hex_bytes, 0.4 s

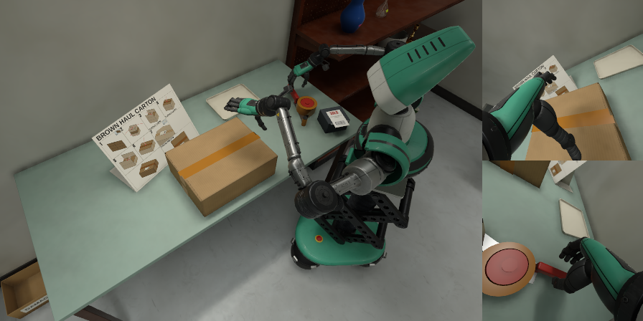R 317 1003 1269, -1 100 1, -99 -1 -15, 44, tips 15 17 124, 21 76 125, 4 76 125, -13 77 122, -28 79 109. L 28 800 809, -12 98 16, 78 19 -60, 96, tips 15 36 106, 21 -130 107, 4 -130 108, -13 -131 104, -31 -125 84. Base. Camera 1104, 0 80 60, 100 -1 0

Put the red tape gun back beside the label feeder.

80E8219427FD8027118A0800800800800800800800800800800800800800800800800800800800800800000800800800800800800800800800800800800800800800800800800
